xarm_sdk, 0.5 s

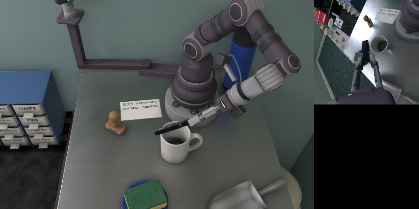R 215 18 214, 2 -64 -77, -80 44 -40, 17. Camera 675 -1 788, -64 -11 -76, -16 99 0
arm.set_servo_cartesian([215.4, 17.8, 213.8, -152.7, -30.3, -133.5])
arm.set_gripper_position(159)

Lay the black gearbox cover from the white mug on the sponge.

arm.set_servo_cartesian([261.9, -1.5, 151.5, -148.7, -57.0, -113.3])
arm.set_gripper_position(83)
